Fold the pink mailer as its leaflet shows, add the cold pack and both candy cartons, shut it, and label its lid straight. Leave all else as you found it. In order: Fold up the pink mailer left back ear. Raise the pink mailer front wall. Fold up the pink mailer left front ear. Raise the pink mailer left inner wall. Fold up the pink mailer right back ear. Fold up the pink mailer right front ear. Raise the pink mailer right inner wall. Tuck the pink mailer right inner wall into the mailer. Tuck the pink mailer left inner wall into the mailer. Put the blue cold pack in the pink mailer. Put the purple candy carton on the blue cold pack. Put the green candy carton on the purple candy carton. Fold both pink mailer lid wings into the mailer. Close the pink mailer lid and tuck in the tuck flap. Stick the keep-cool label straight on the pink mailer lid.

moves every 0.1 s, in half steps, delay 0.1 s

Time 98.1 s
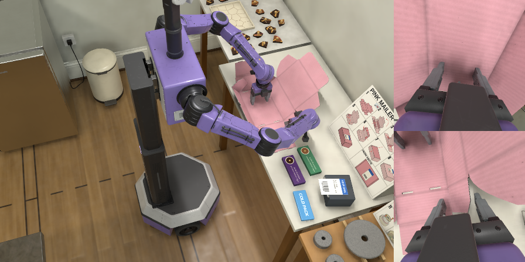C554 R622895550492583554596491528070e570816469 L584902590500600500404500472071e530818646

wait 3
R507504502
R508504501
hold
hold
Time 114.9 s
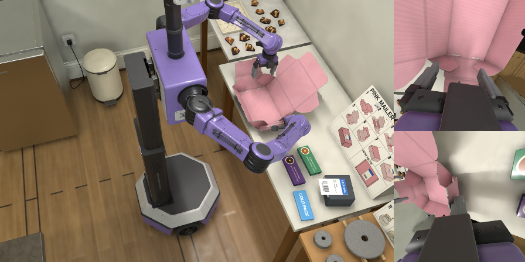C554 R607879534495581558530557424000e557804444 L588875614489599496405489472094e524804659

L505526526499498508500
L500526510498500507500
L494522502
L490514497498502504500
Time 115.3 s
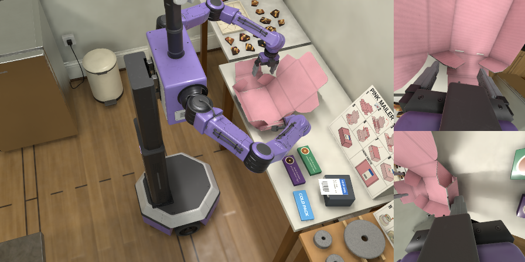C554 R607879533495581558530557424000e557803444 L589879618484599495406483471094e524806658

L482506493
L473502490500502503500
L466502488501504504500
L465504486499504506500
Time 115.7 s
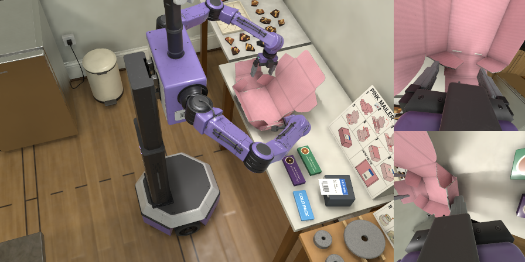C554 R607879533495581558530557424000e557803444 L586880618483598495406483472094e524807659

L465508486498506507500
L465510486498506507500
L465514486499506508500e494510505
L465516486497506510500
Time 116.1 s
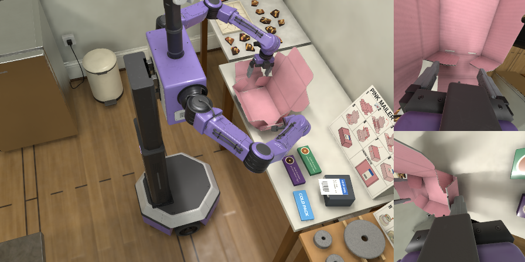C554 R607879533495581558530557424000e557803444 L581879615482598495405481475094e522806661

L466518488498508511500
L469520488497508512500
L476520491498508511500
hold
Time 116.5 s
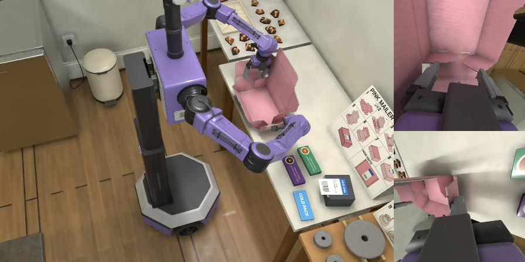C554 R607879533495581558530557424000e557804444 L576880614479598495405478478093e521807662

hold
hold
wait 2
L499516498500500500500
L499518496501498494500
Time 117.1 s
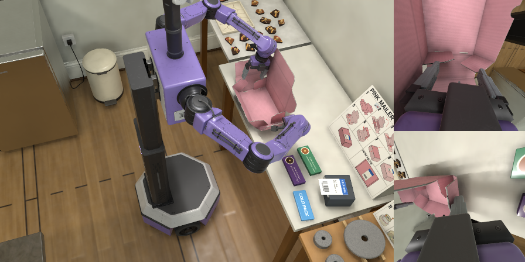C554 R607879533495581558530557424000e557804444 L575881613478597495405477479093e521807662

L499522496504498485500
L500524497504498479497
L504524499504498485500
L506522498501496492490
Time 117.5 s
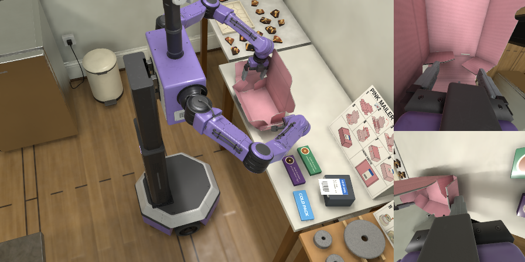C554 R607879533495581559530557424000e557804444 L575882613486599497404486478089e519807664

L508524497502494496500e500514497
L509522496501492494491e499514498
L510524497502490493500e500514497
L513522498503490490492e497512500
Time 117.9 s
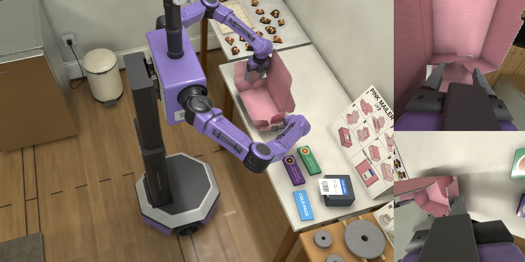C554 R607879533495581558530557424000e557804444 L577883613490600498404490475068e519807664

L513524500503488488500
L514522499505486484493
L513526500506488478500
L512524503508492474495
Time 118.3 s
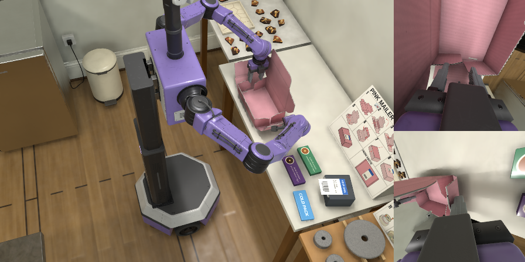C554 R607879533495581559530557424000e557804444 L579884612498600499405498469050e518808664

L508524504506496481500
hold
L501520504502498499500
hold
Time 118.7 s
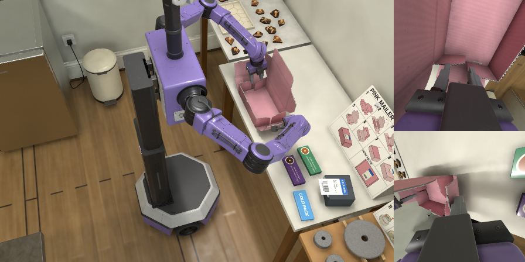C554 R607879533495581559530557424000e557804444 L581884612510599503406511466044e516808666

hold
hold
R495490526500500500510
R488482551500498500535
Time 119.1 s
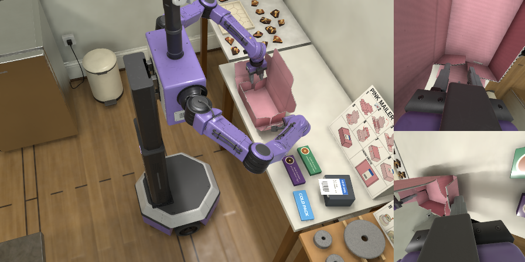C554 R607879533495581559530557424010e557804444 L581884612511599503407511466044e516808666

R483488570
R483504575497498500514
R482520576495502496500
R481528579490502490507
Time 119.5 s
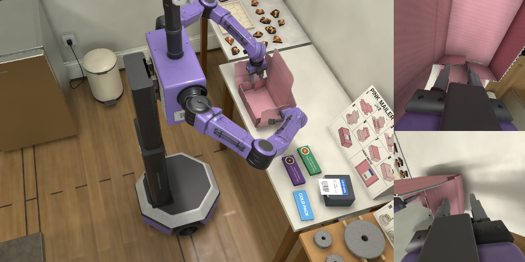C554 R603878545495581558531556423049e562803449 L581884612511599503407511466044e516808666

R479534583486504485500e539498559
R481538582481504482504e541498569
R485542564480506477500e536496565
R489542546479506476500 L500520503
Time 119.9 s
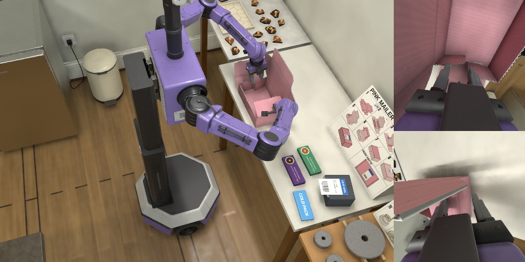C554 R601882555503586552533548419059e566802456 L581884612511599503407511466044e516808666

R495542526477508472500
R498544514472508473500
R501544504472510473500
R502544499472512473500
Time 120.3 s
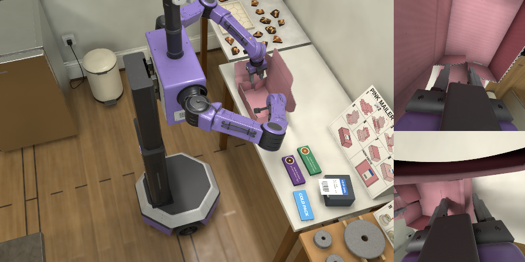C554 R599889560517590540536532412060e571801465 L581884612511599503407511466044e516808666

R504540495475512474500
R502536493476512475494
R504530489478510477500
R504524485479512478490
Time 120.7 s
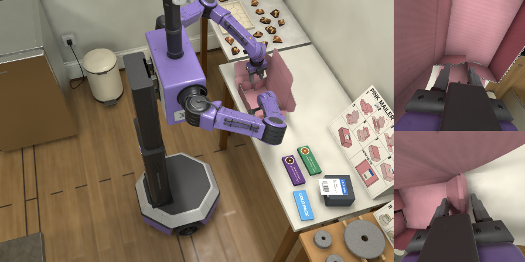C554 R599895559533591526533515407054e574802472 L581884612511599503407511466044e516808666

R505516484482510479500
R504510482485510484486
R506506485490506487500
R508504481494504492486
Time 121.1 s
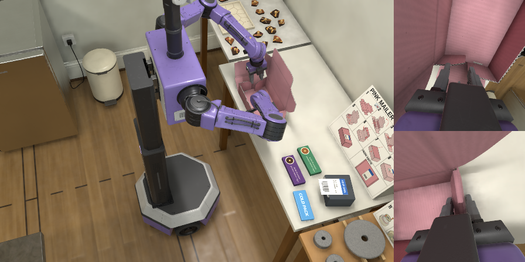C554 R599897557544588516529503404032e575804477 L581884612511599503407511466044e516808666

hold
R508504484496500498490
R506502491494500499490e499502496
R505500494496500501490
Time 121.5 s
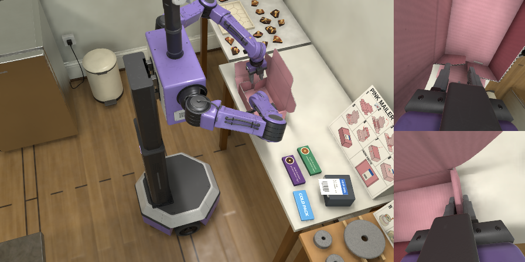C554 R599896555546587516528502404017e574804476 L581884612511599503407511466044e516808666

R506500495496500501492
R505500496496500501492
hold
hold
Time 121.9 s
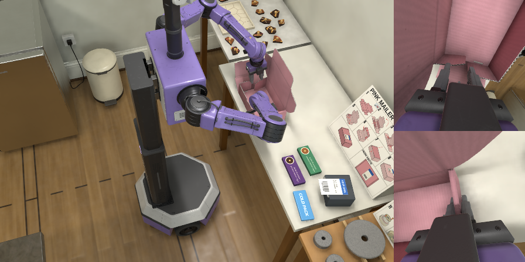C554 R599896555546587515528501404013e574804476 L581884612511599503407511466044e516808666

hold
R505508496498500501495
R505516496
R505522496
R505528496
R505536496
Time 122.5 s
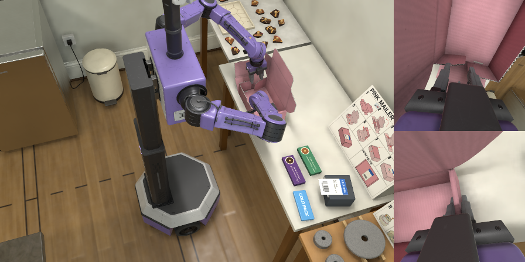C554 R599896555547587514528501404013e574804476 L581884612511599503407512466044e516808666

R505542496
hold
R505538496497500502500
hold
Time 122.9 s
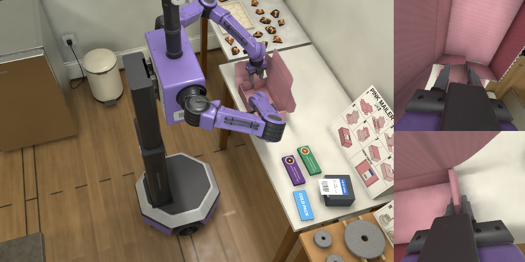C554 R599897555547587514528500404014e574805477 L581884612511599503407512466044e516808666

R505534496497500502504
hold
hold
hold
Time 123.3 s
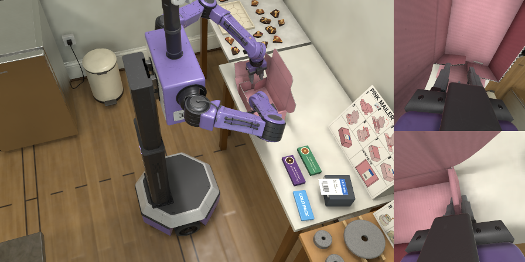C554 R599898555546588514528500404014e575805477 L581884612511599503407512466043e516808666

hold
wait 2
R505534496
hold
hold
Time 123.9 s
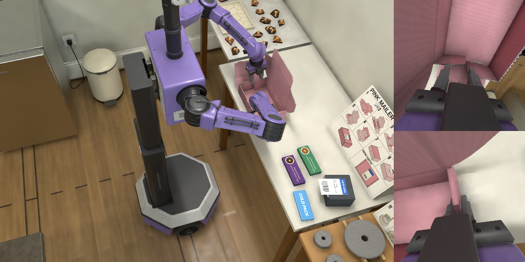C554 R599898555545588513528500404014e575805477 L581884612511599503407511466043e516808666

hold
R506514498
R506498498500500497515 L501518502
R507484500 L501514502
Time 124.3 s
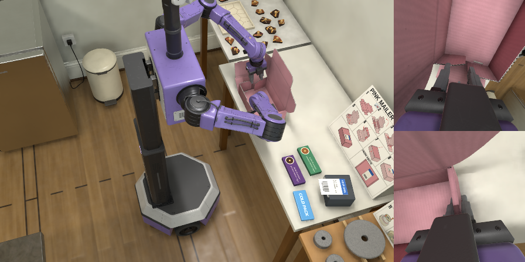C554 R599898555545588513528500404016e575805478 L581884612511599503407511466043e516808666

R504468499500500500503 L500508503
R493436498498500511500e498460481 L500498503
R479412496492498526500e498444477 L495482504500500503500
R469398498488490534500e493434478 L488452504498504507500e495482506
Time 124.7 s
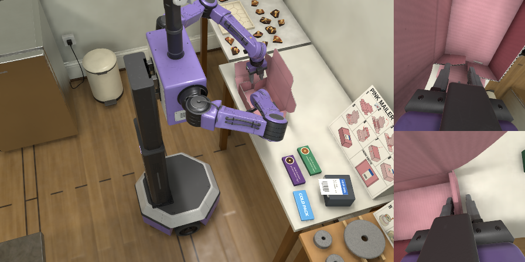C554 R599892554543589512528500404031e575802476 L581884613510599503407511466045e516808666

R465402504485476536509e496438488 L478424504496506511500e490468513
R468424517483454530500e500456500 L469408508494500515500e483458520
R476450528481432524507e503476518 L465412516490488517491e475456524
R483474540480412517500e507496530 L468432531486464515500e464464529
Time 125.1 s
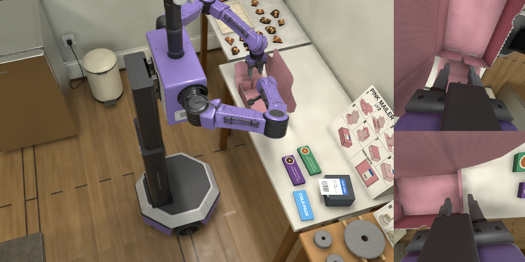C554 R594878555525596509542498409047e574792473 L577873613505600501406505467043e514803668

R487486547481400514508e510506537 L472458546482442513491e452476536
R489494548481396512500e509514543 L477482560478418511500e439488538
R489494548483394510507e509516546 L480494567477406510492e430494540
R487494547484394509500e508518551 L483500570476398508500e428500537
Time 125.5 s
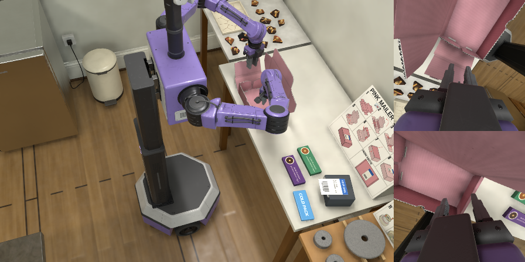C554 R592875562512599508583494445062e575792478 L573865621499600491421494439019e507799673

R488496544484394509508e508518554 L483502570478396507491e424502535
R489504543484400509500e506522558 L484504572478394507500
R491518539486410508500e504526559 L485504571478396507490
R492546533490432507500e501540552 L488508571476400508500
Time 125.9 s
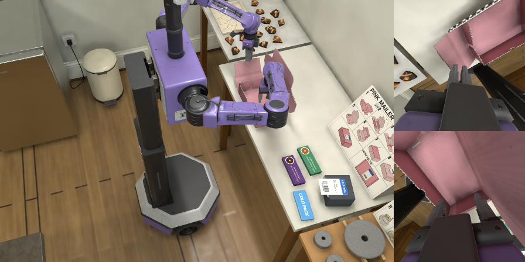C554 R590875569503600503600497501070e577795487 L570866632504598479469482407000e495799679

R493574528494452505500e498552551 L491514564475408506500
R493602520497474502500e494564539 L498530551472428503500
R494618515e491566539 L507546532470452497500
R496610508e490564530 L516560511467476490500
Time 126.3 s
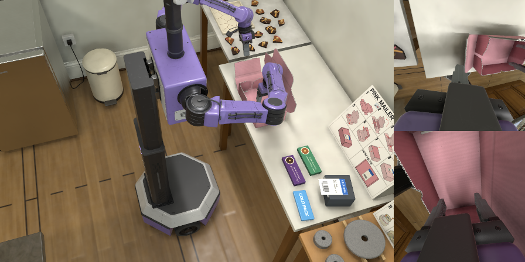C554 R589886574499600499596501528070e576802495 L569868642514594469516467407000e484799682

R499592506e489552518 L525562494468492484500
R501564502 L530552477470500483500
R500544500 L533536468475502484500
R500528497 L528520467480502487500
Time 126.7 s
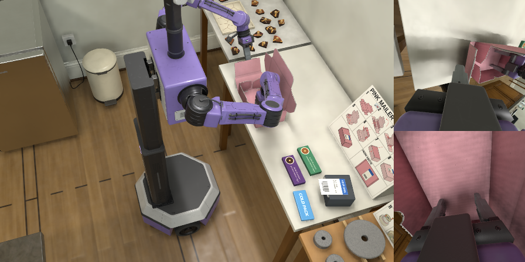C554 R588901575499600499596501528070e575811500 L573878641523586454519450416000e482803682

R499518498 L521510472488502491500
R499518498
hold
L506502498499500498500
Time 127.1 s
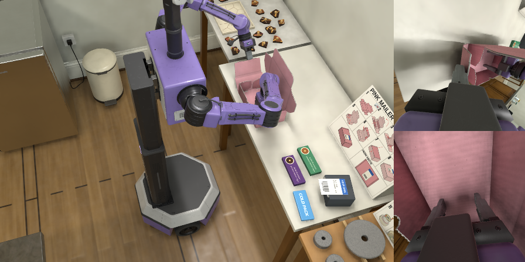C554 R589902575500600500596500528070e574812500 L576879637526582448516444419000e485806682

hold
hold
hold
L512490469500500500510
R499520498 L522482439500500500535
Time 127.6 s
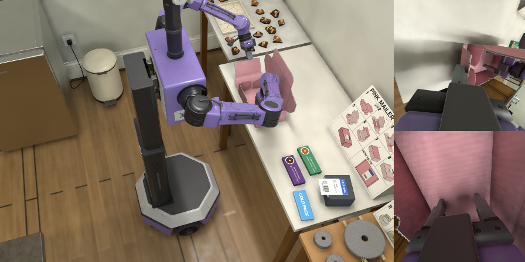C554 R589902575500600500596500528070e574812500 L576879637527581448516443419000e485806682

L528488417
R499522498 L529504418501500502514
L528520424507500500500
L527528425512498496507e553508481
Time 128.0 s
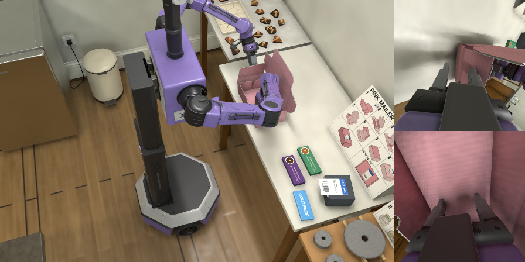C554 R589902575500600500596500528070e574812500 L579878626527581448516443419049e490805680

L527534422519498496500e559508476
L525538424524496495504e560510473
L522542439528496491500e555506474
L515542456532494489500e549498476
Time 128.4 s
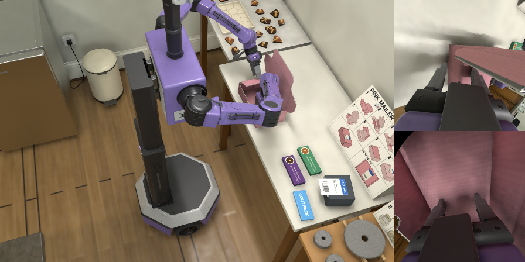C554 R589902575500600500596500528070e575812500 L583882614529585456516450415059e499807677

L508544477534492489500e543496478
L506544491538490491500e542500476
L502544499538490494500e538510474
L502542503538488494500
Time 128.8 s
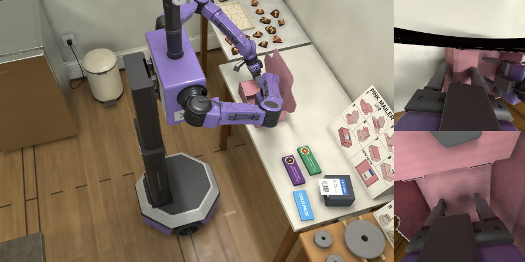C554 R589902575500600500596500528070e574812500 L585888608536589473517465408060e506807673

L499540506535488494500
L497536510533488490494
L495532514531490492500
L495524516528490491490
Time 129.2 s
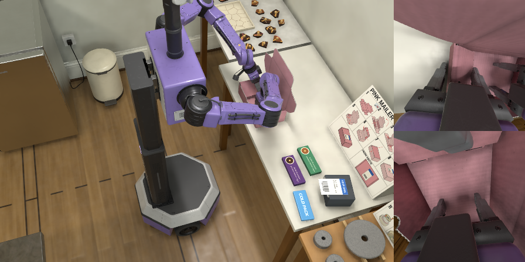C554 R589902575500600500596500528070e574812500 L584895609540591494522484404054e512809669

L496516518527490492500
L496510521522490493487
L498506517515494494500
L499504518508496497486
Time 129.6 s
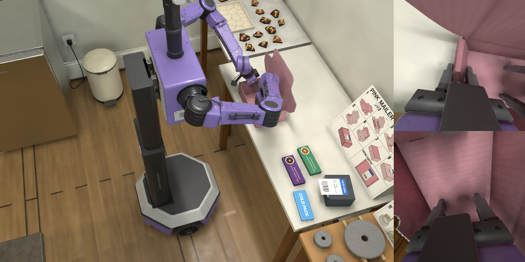C554 R589902575500600500596500528070e574812500 L583897611545589510527497404032e515811666

L499502518
L499502516503500500490
L502500509504500502490
L502498506504500502490
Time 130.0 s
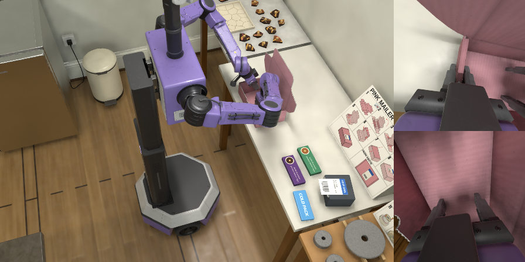C554 R588902575500600500596500528070e574812500 L582897612547588512528498404019e514811667

L502498506
hold
hold
L502498503501500502493
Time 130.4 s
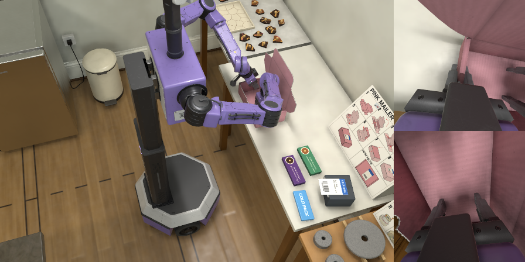C554 R588902575500600500596500528070e574812500 L582897613546588513528499404014e514810667

hold
hold
hold
L504504502500500500505
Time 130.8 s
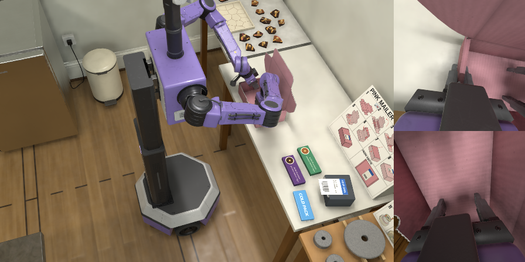C554 R588902575500600500596500528070e574812500 L582897613546588514528500404013e514810667

L506510501
L506516501503500500500
L506524501
L506530501
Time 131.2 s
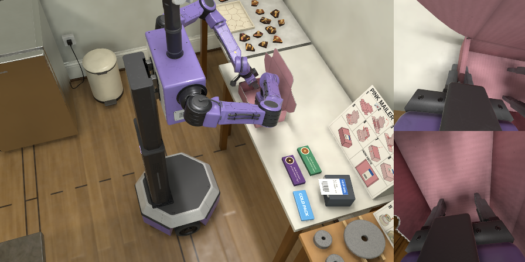C554 R588902575500600500596500528070e574812500 L582897613546588514528500404013e515810666

L504536502500500500500
L504536502
hold
hold
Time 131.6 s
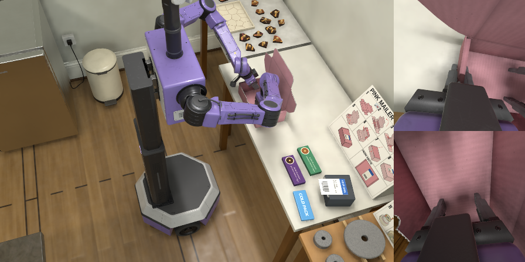C554 R588902575500600500596500528070e574812501 L582897613547587514528501404014e515811666

hold
hold
R500502500498500501500 L504512502
R498478504 L504498502500500500517
R496436515e508466497 L504484502e493494508
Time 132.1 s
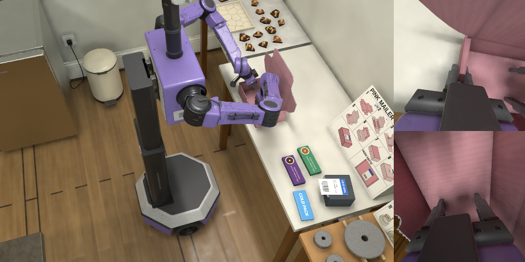C554 R588902575500600500596500528070e574812501 L582898613546587514528501404014e515811666

R496394525e510446497 L502466503500500503500e491484512
R494372522e511436494 L486432498496500515500e491464514
R493372508500502500500e509432486 L469402496490500530500e490440517
R498394471e508438457 L453388500485500544500e479430526
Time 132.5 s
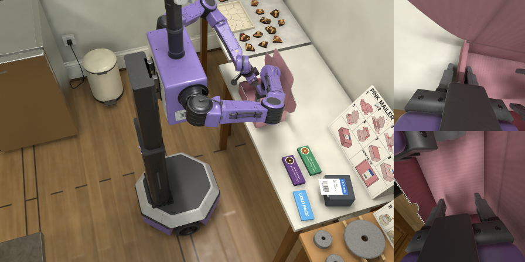C554 R588889578500600500596500528070e576805500 L583893613544589514528501404031e514809667

R507420432e505448424 L444394515480500550506
R517450385498504501500e500464386 L433412537473500555500
R522470352e486476358 L424430559468500554503e457470529
R524484328498506501500e472484342 L417442577463500555500e417476547
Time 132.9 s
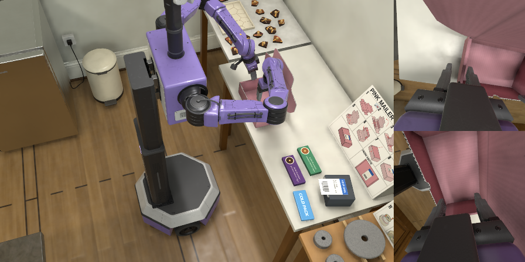C554 R589874570500600500596500527070e577796490 L574877615522598505528499404037e509798672

R525490319498506501503e455490336 L417450582462500553500e418486541
R526496318498506501500e442496341 L424456579465500546500e445496523
R529498318498506501500 L438464564471500539500
R534504318498506501500e418508364 L458476544480500527500
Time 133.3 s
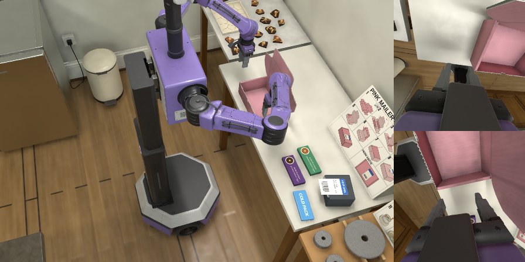C554 R593871543500600500597500524073e571794464 L562868628493599486530488405040e496795679

R539508319498506501500 L472486526489500518503
R544514318498506501500 L487494512
R546516318498506501500
R548518320497506500500
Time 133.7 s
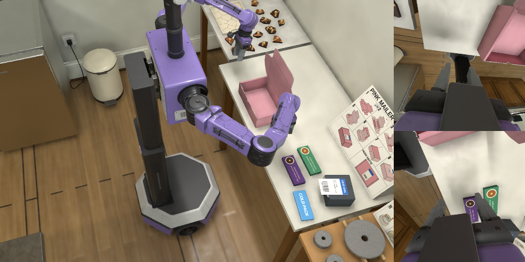C554 R599872514500600500598500521073e558795444 L556864634481595477532484407043e492795680

R547518323497506500500
R549516321499508498500
R549516321500508500500
R549516321500508500500
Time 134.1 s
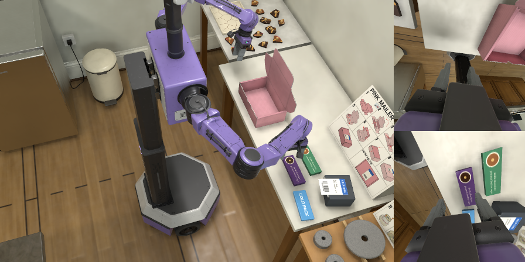C554 R606875485500600500598501518073e545796433 L556864634480595477532484407043e492795680

R547516325498506501500
R544516338497506500500
R538514357499506498500
R529510391
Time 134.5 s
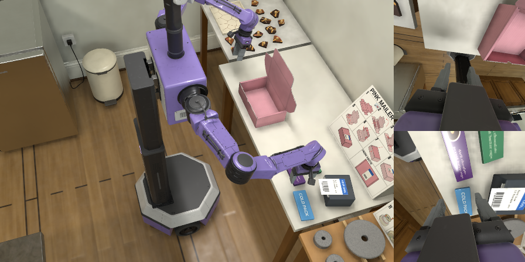C554 R615877454499600500599501514073e539797429 L556864634480595477532484407043e492795680

R521506424499504498500e502506503
R512504459e500506503
Re501508502
hold
